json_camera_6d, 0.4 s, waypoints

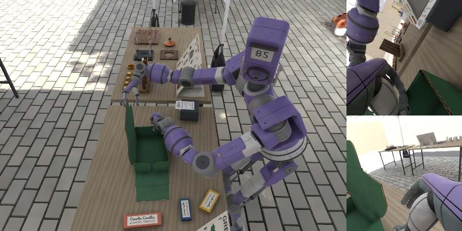R -231 -62 1488, 24 97 -5, -89 20 -40, 43, tips 15 18 124, 21 76 125, 5 76 125, -13 77 122. L -112 63 1466, -48 49 73, -2 82 -57, 0, tips 18 -40 104, 20 -51 105, 7 -43 69, -10 -41 62. Base. Camera 1108, 1 -74 -67
{"right": {"position": [-0.231, -0.062, 1.488], "rotation": [0.383, -0.139, -0.913, -0.892, 0.203, -0.405], "gripper": 0.043, "thumb": [0.015, 0.018, 0.124], "index": [0.021, 0.076, 0.125], "middle": [0.005, 0.076, 0.125], "ring": [-0.013, 0.077, 0.122]}, "left": {"position": [-0.112, 0.063, 1.466], "rotation": [0.877, 0.289, 0.383, -0.024, 0.824, -0.566], "gripper": 0.000, "thumb": [0.018, -0.040, 0.104], "index": [0.020, -0.051, 0.105], "middle": [0.007, -0.043, 0.069], "ring": [-0.010, -0.041, 0.062]}, "base": [0.000, 0.000, 0.000]}

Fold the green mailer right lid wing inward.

{"right": {"position": [-0.271, -0.027, 1.479], "rotation": [0.139, -0.220, -0.965, -0.978, 0.124, -0.170], "gripper": 0.042, "thumb": [0.015, 0.018, 0.124], "index": [0.021, 0.076, 0.125], "middle": [0.005, 0.076, 0.125], "ring": [-0.013, 0.077, 0.122]}, "left": {"position": [-0.110, 0.074, 1.476], "rotation": [0.880, 0.288, 0.377, -0.020, 0.817, -0.576], "gripper": 0.000, "thumb": [0.019, -0.045, 0.104], "index": [0.020, -0.047, 0.106], "middle": [0.006, -0.043, 0.069], "ring": [-0.010, -0.041, 0.062]}, "base": [0.000, 0.000, 0.000]}
